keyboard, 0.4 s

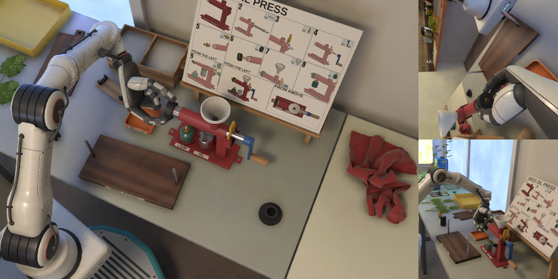R -134 1153 702, 91 1 -41, -29 74 -60, 44, tips 21 34 177, 34 99 178, 9 99 178, -14 61 79, -31 59 72. Base. Camera 1307, 0 89 46, 100 0 0

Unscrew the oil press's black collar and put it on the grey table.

> a6 w3 x15 thumb 0 -1 1 index 0 1 1 middle 0 1 1
